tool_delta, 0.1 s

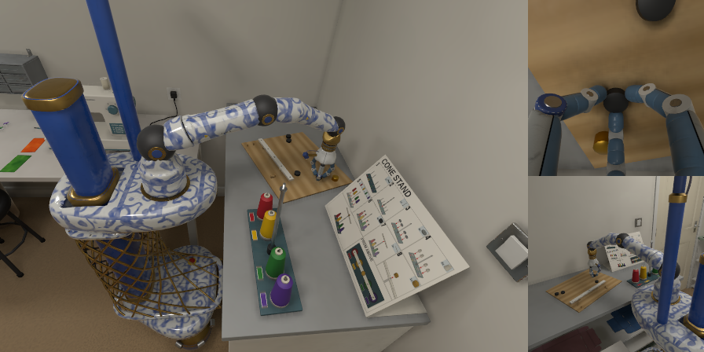R 317 730 869, 0 100 1, 34 -1 94, 26, tips 0 -20 147, 18 10 147, -19 11 148. Base. Camera 1603, 6 66 75, 100 -9 0

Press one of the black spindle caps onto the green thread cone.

R501500502500500500484t500504498i494497497m507496496
